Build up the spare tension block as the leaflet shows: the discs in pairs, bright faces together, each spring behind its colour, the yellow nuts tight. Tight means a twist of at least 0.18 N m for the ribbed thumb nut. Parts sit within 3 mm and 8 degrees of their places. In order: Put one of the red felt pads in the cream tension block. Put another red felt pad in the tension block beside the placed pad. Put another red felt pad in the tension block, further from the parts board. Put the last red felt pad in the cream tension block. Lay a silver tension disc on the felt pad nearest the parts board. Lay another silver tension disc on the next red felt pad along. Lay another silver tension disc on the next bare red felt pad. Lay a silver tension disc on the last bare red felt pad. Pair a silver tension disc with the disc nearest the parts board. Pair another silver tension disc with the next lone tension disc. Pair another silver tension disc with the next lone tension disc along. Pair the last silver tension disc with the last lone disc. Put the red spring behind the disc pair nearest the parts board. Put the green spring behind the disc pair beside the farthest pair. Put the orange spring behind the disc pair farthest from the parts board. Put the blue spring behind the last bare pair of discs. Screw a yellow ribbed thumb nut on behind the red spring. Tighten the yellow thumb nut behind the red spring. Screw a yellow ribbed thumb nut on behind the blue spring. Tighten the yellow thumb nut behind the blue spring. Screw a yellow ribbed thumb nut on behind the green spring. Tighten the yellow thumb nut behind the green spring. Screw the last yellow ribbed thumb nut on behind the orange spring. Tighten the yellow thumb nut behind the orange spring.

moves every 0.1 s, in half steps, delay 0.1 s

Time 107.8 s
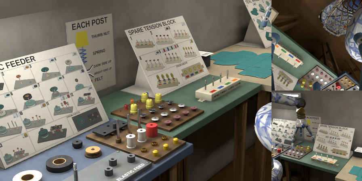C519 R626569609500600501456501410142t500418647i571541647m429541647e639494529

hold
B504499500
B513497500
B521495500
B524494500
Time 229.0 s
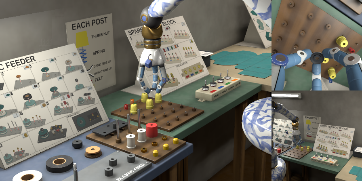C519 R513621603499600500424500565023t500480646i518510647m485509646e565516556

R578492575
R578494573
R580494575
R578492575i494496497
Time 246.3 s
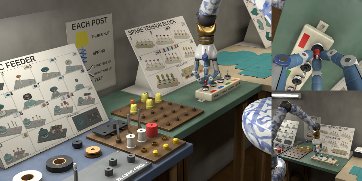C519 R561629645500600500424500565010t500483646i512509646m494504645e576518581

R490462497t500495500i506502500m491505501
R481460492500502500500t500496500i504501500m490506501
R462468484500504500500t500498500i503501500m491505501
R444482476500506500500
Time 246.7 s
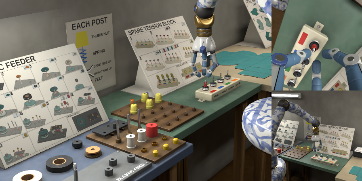C519 R557621643500600500425500566023t500479646i517510646m485509646e576515577

R427496468500510500500i501500500m497502500
R418504463500514500500e459518471
R408506461500516500500
R402506459500516500500
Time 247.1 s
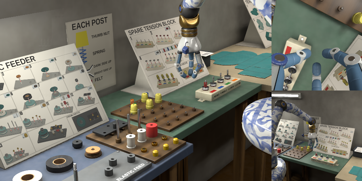C519 R539621635500600500432500573025t500479646i518510646m482510646e569518571

R400508457500516500500
R398510454500516500500
R396510454500518502500
R400508457500518502500
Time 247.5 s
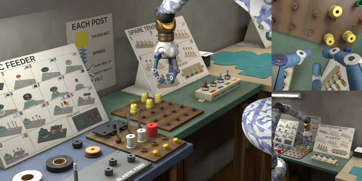C519 R517623625501600500442500581025t500479646i518510646m482510646e559525566

R404508459500516502500
R410508460502514502500
R421512465502510500500
R437516473500508500500
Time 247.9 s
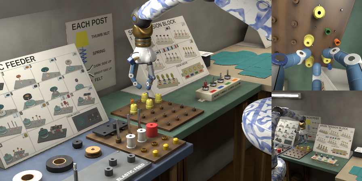C519 R498625616501600500451500587025t500479646i518510646m482510646e551534562

R456526483500504502500
R475530489
R491526495
R498518500
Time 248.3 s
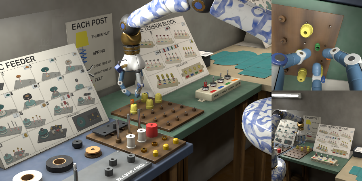C519 R491631613500600500452500588025t500479646i518510646m482510646e548540562

R502510500
hold
R500500500
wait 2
R500504500
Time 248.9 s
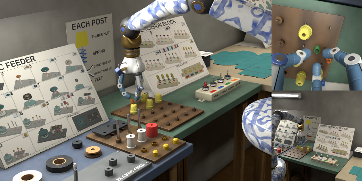C519 R491632613500600500452500588025t500479646i518510646m482510646e548541563

R502510502
R502520502
R502528502
R502528502
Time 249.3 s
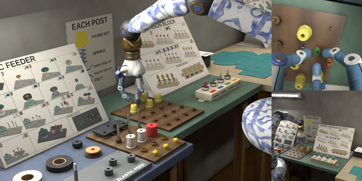C519 R491636614500600500452500588025t500479646i518510646m482510646e547543563

R500522500
R500516500
R500510500
hold
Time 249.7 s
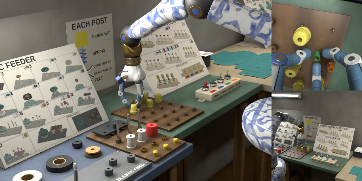C519 R491640614500600500452500588025t500479646i518510646m482510646e546544564

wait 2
Rt500504500i496498500m504498500
hold
Rt500504500i496497500m504498500
Rt500504500i496497500m504497500
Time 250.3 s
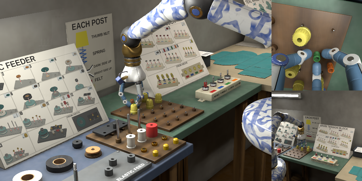C519 R491640614500600500452500588019t500482646i515509647m485509647e546544564

Rt500504500i496497500m504498500
Rt500504500i496498500m504497500
Rt500504500i495498500m504498500
Rt500499500i499500500m502499500
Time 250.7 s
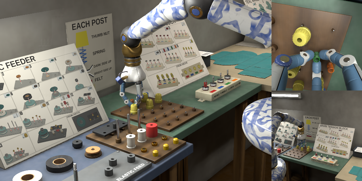C519 R491640614500600500452500588011t500486647i512507647m488507647e546544564

Rt500503498i495497497m504498497
Rt500504498i494496496m506497497
R500496500t500506498
R500488500
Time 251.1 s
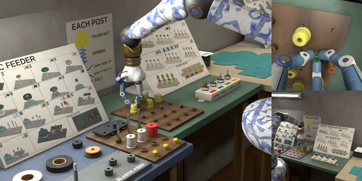C519 R491640614500600500452500588009t500486646i510506646m490506646e546544564

R500478500e501492492
R502466500m504496497
R502452500
R508440503
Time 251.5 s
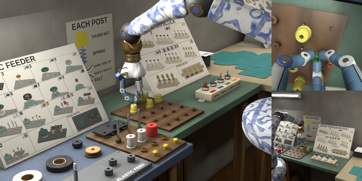C519 R491634614500600500452500588009t500487647i510506646m490506646e547541562

R523438515500498500500
R547442527500494500500
R570456540498492500500
R585472550498490498500i496495498
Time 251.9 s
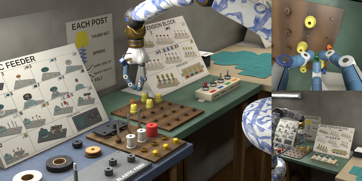C519 R499622618499600500449499586009t500487647i510506646m490506646e554531563

R592486555500488498500
R595492553500488500500
R597492553500488498500e534474524
R596492555500488498500e531480526
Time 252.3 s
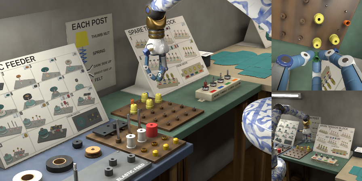C519 R519619630499600500442499582009t500486647i510506647m490506646e562523569

R592492555498488498500e533482530
R594492555500488500500e534484534
R596494555500488500500
R596492555500488498500
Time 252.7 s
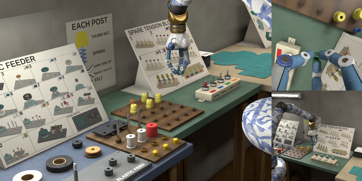C519 R540617642499600500435499576009t500486647i510506647m490506646e570519576

R594492557500488498500
R596492555500488500500
R591492552500488500500m503497498
R589494550500490500500
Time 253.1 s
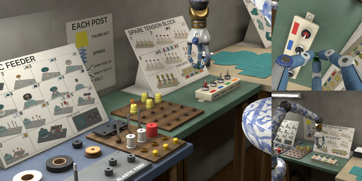C519 R561615655499600500428500569009t500486647i510506647m490506646e578518584

R579498545500492498500
R570500540500494498500
R551510530
R532524520
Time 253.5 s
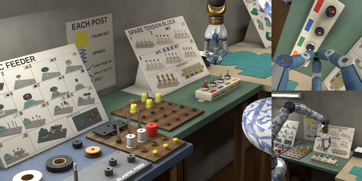C519 R577615664500600500424500565009t500486647i510506647m490506646e584520591

R515528510
R506522503
R502514500
R500506500
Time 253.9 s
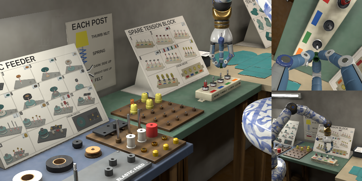C519 R580621666500600500424500565009t500486647i510506647m490506646e584522594

hold
hold
R498502500
R496506500e492504499
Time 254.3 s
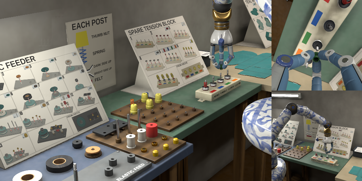C519 R580621666500600500424500565009t500486647i510506647m490506646e584522594

R496508500e492506501
R498510500500498500500e496504502
R500510500e498504504
R500510500
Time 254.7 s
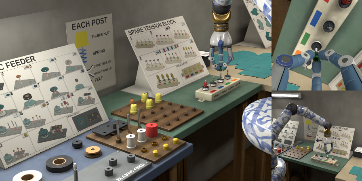C519 R579623666500600500424500565009t500486647i510506647m490506646e583523594

R498512500
R500512500
R500516500
R500522498
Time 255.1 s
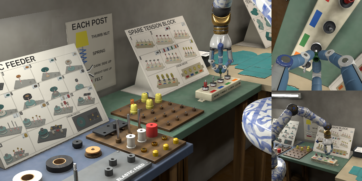C519 R579626666500600500424500565009t500486647i510506647m490506646e582524595

R500524498
R502524500t500506497i496495497m502497499
R500518500
R500508500
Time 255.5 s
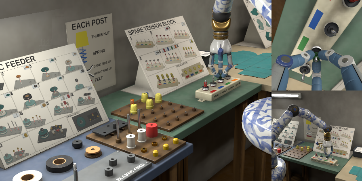C519 R579631666500600500424500565009t500487647i510506647m489506646e582526597

R500502500
hold
hold
Rt500503499i498498499m502498499
R500496500t500500501i499500500m501500500
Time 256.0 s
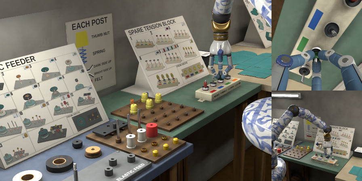C519 R579632666500600500424500565009t500487647i510506647m489506647e582526597

R500492500t500499500i501500500m499501500
R500488500t500499500i502501500m498501500
R500478500t500498499i502501500m497501500
R498470500t500497500i503501500m497501500
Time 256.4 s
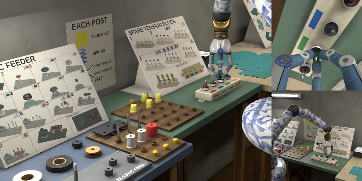C519 R579630666500600500424500565012t500485647i512507647m488507647e582526596

R492464495t500494500i506503500m495503500
R483460492t500496500
R464468484
R444480476
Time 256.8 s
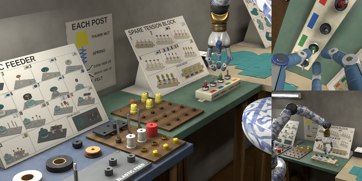C519 R575621664500600500424500565023t500480647i517509647m483510647e582521592

R429492468
R420500463
R412504458
R406506455e459510467
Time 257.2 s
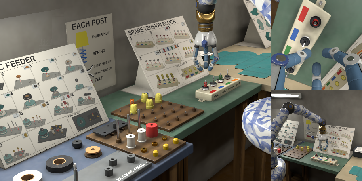C519 R558621656500600500424500565024t500480647i518510647m483510647e575521586

R402506455e457514467
R400506457
R400508455
R402506455
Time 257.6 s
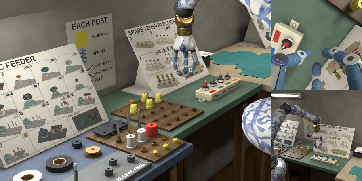C519 R536622646501600500424501565024t500480647i518510647m482510647e566525579

R400506455
R400506457
R400506455
R400506455
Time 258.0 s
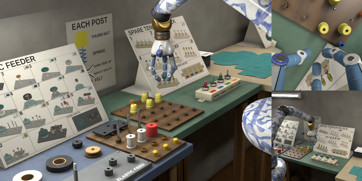C519 R514623636501600500424501565024t500480647i518510647m482510647e558531575

R406506457
R412508460502500502500
R425510467
R435514471
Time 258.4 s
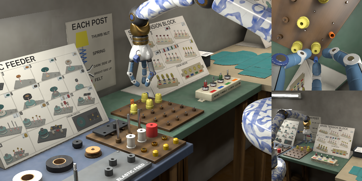C519 R495625627501600500424500565024t500480647i518510647m482510647e551540572

R456524481
R477530489
R490526497
R498520500
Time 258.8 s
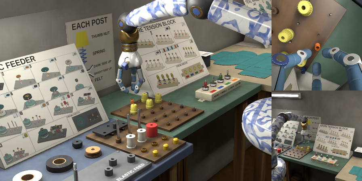C519 R489631624500600500424500565024t500480647i518510647m483510647e548547573

hold
hold
hold
R500506500
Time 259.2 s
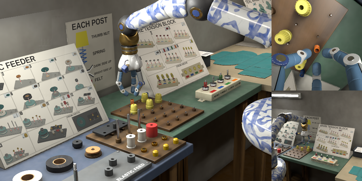C519 R489632624500600500424500565024t500480647i518510647m483510647e548547573

R500512500
R500520500
R502526500
R502528502
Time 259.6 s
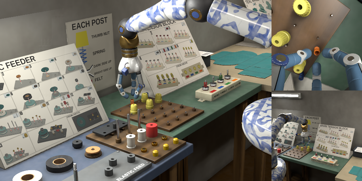C519 R489636624500600500424500565024t500480647i518510647m483510647e547549573

R500524502e492516497
R500516500
R500510498
hold
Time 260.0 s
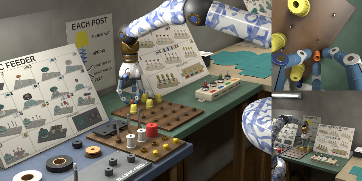C519 R489640624500600500424500565024t500480647i518510647m483510647e546551573

hold
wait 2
Rt500504500i496498500m503498500
Rt500506500i494497500m505497500
hold
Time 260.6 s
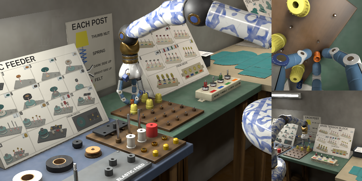C519 R489640624500600500424500565019t500483647i516509647m484509647e546551573

Rt500506500i494497500m505497500
Rt500506500i494497500m505497500
Rt500506500m505497500
Rt500502498i496498497m503498498
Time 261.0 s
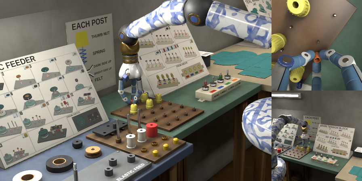C519 R489640624500600500424500565010t500488648i511507648m488507648e546551573

Rt500505497i492495495m507496496
R500500500
R500492500i493496496m506497496
R500482500
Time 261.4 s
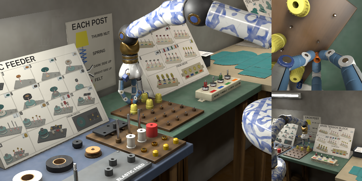C519 R489640624500600500424500565009t500488647i511506647m489506647e546551573

R500472500
R502460500
R506446503
R511438507
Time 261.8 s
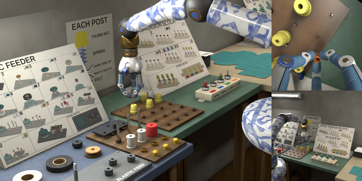C519 R489631624500600500424499565009t500488647i511507647m489506646e548546572

R534440518
R559448531
R582464541
R593480549i494495497m506498498
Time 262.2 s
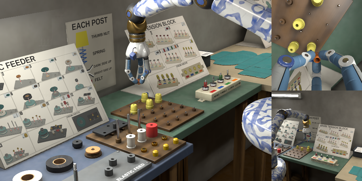C519 R501620631499600501424499565009t500488647i511507647m489506646e554535573

R595490549
R597492549
R597494549
R597494549498500498500e530480521
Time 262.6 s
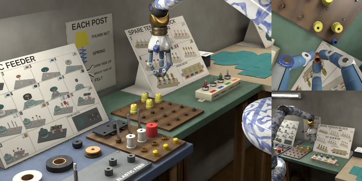C519 R522619642499600501424499565009t500488647i511506647m489507647e563527577

R597492551e530484523
R595492549e533486526
R595494549e535488528
R597494551e535490530
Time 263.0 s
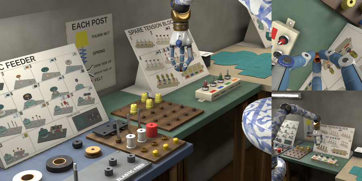C519 R543617653500600500424500565009t500488647i512506648m489507647e570524583

R597492551i492496496
R595492549
R595492549
R593494549
